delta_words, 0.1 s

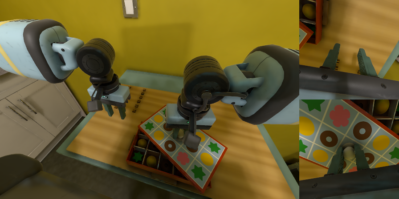R 98 319 170, 0 100 0, -100 0 5, 23. L -120 308 246, 0 100 0, -96 0 26, 40. Base. Head 15 44. Camera 408, 0 69 72, 100 0 0

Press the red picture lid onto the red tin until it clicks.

R left 10 near 7 ccw 9 close 23 L left 10 up 1 away 6 tipaway 0 B500500500
